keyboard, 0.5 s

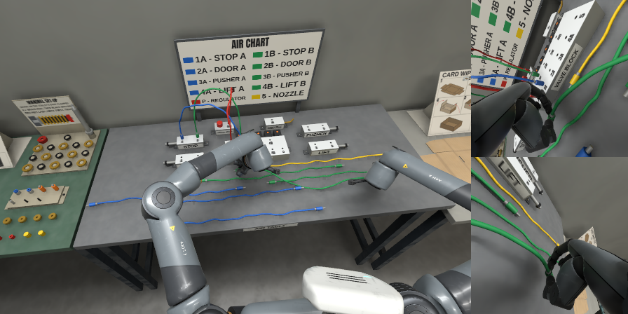R 533 816 538, 44 90 -6, 32 -9 94, 1, tips 16 34 107, 25 58 109, 6 45 63, -13 42 56. L -14 813 604, -44 90 -5, 5 -3 -100, 1, tips 16 -33 108, 25 -56 110, 6 -45 63, -13 -42 56. Base. Camera 854, -2 77 64, 100 3 0

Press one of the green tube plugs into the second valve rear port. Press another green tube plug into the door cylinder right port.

R> a23 r37 w3 i3 j23 x1 thumb 2 7 -4 index 0 -6 -5 L> d23 r38 s2 k3 l23 x1 thumb 1 -9 -6 index -1 8 -7 ring 0 -1 -1
